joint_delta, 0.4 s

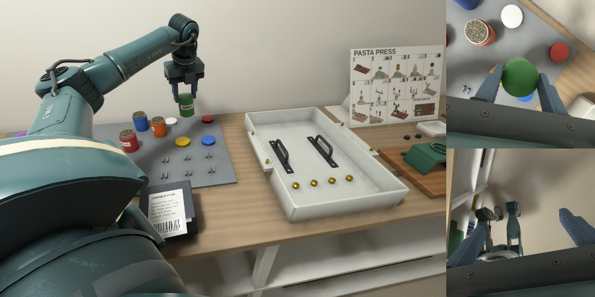R joints -17 141 42 87 -41 103 -150, 391 -279 401, 0 0 -100, 0 -100 0, 110. L joints 87 75 -72 75 -110 100 -109, 454 599 164, 7 26 -96, 96 -27 0, 51. Torso joints 314. Base. Head 45 39. Camera 90 60 453, 55 55 -63, 70 -71 0

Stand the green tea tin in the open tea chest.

R500500500501500500500500 L477661515600537497500489 B500500500
